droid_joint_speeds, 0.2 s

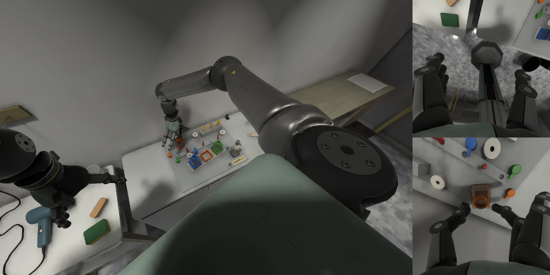R joints 86 26 -118 65 -62 9 22, 622 -243 121, -1 0 -100, -35 94 0, 40, tips 0 -30 145, 23 98 133, 0 28 147, -23 98 133. L joints 122 33 -107 131 -73 21 -83, 391 125 381, 0 0 -100, 0 -100 0, 126, tips 0 76 145, 23 -74 147, 0 -74 147, -23 -74 147. Torso joints 882. Base. Head -39 53. Camera 114 -47 800, 46 -38 -80, -63 -78 0

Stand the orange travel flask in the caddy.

[-0.03, -0.01, 0.00, -0.04, 0.02, 0.00, -0.01, 0.68, 0.000, 0.000, 0.000, 0.000, 0.000, 0.000, 0.000, 0.000, 0.000, 0.000, 0.000, 0.000, 0.00, 0.00, 0.00, 0.00, 0.00, 0.00, 0.00, 0.00, 0.000, 0.000, 0.000, 0.000, 0.000, 0.000, 0.000, 0.000, 0.000, 0.000, 0.000, 0.000, 0.000, 0.000, 0.000, 0.00, 0.00, 0.00]
